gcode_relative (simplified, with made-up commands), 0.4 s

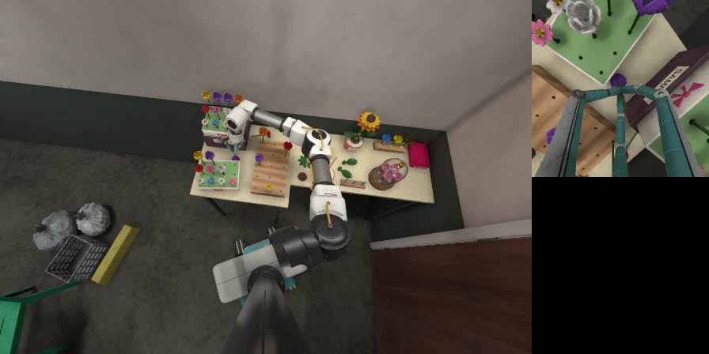R 619 -50 120, 4 16 -99, 98 -22 0, 2, tips 0 -5 200, 8 4 199, -7 5 200. Base. Camera 32 -26 1177, 34 -12 -93, -34 -94 0

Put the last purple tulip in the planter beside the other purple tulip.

G91 G1 X-0.4 Y-0.5 Z28.6 A-0.5 B-1.3 C1.5 S0.2
